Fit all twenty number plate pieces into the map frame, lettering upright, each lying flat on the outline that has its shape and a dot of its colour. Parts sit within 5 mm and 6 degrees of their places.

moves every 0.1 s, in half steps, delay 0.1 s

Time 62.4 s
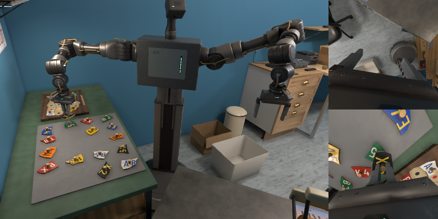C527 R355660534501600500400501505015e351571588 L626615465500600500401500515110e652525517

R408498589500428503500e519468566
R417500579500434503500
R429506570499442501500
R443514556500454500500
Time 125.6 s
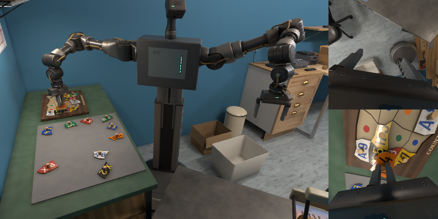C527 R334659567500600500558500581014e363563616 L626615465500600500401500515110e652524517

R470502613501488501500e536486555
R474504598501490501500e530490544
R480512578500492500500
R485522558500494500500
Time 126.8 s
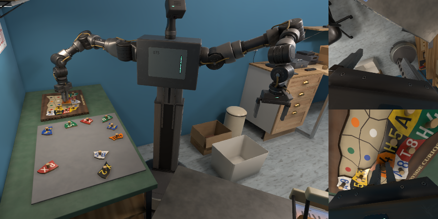C527 R327668596500600500550500587014e369564625 L626615465500600500401500515110e652525517

R501502499500498500500
R501504499
R501508499500498500500
R501512501
R500512506
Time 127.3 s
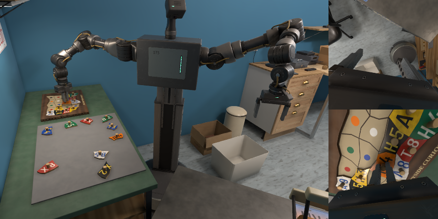C527 R327669596500600500549500587014e369565625 L626615465500600500401500515110e652525517

R499510507
hold
hold
hold
R501500501500500500516
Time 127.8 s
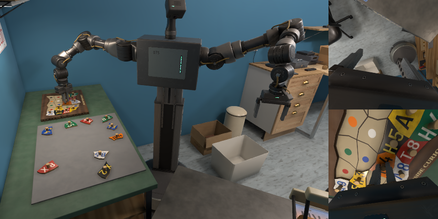C527 R327671597500600500549500587014e368566625 L626615465500600500401500515110e652525517

hold
hold
R500500500
hold
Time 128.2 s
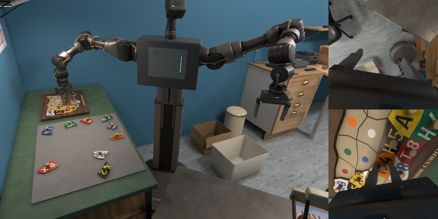C527 R327671597500600500549500587030e369566625 L626615465500600500401500515110e652525517

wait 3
R500492500
R500482500
R501472496
R504468487
R508470472
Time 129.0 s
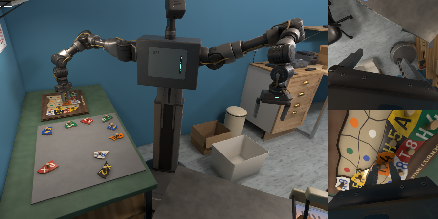C527 R327668597500600500549500587030e369564625 L626615465500600500401500515110e652525517

R512478456e494496492
R519486432e486506480
R526494411e478514471
R531498391
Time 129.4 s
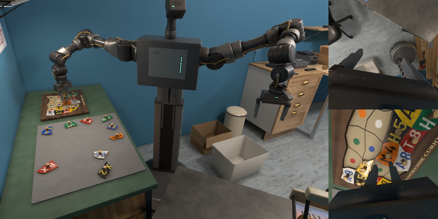C527 R329663589500600500549500587030e368563624 L626615466500600500401500515110e652525517

R537500382
R538500372
R538500372
R540500368e457520407
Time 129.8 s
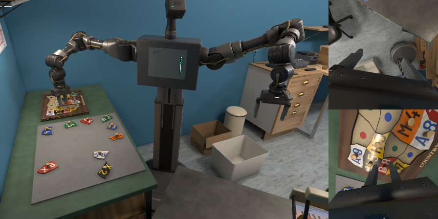C527 R336663565499600501549500587030e361565613 L626615465500600500401500515110e652525517

R541500369e461520400
R540500368e466516391
R540500368
R540500368
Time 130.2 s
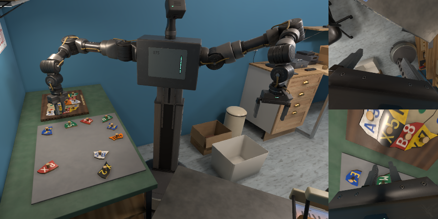C527 R344663539500600500549500587030e353568592 L626615465500600500401500515110e652525517

R540500368
R538500369
R540500368
R540498368e513504370
